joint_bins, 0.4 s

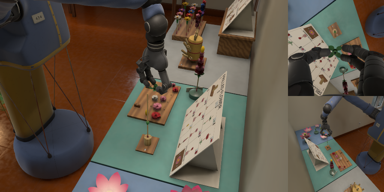R joints 125 31 -127 89 -73 30 -9, 856 -256 290, 0 1 -100, -88 47 0, 28, tips 0 -26 158, 15 25 160, -15 23 160. Torso joints 568. Camera 1182 -1127 981, -31 72 -62, 92 40 1

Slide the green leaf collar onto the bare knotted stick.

129 131 126 126 126 128 122 22 128 128 128 128 128 128 128 128 128 128
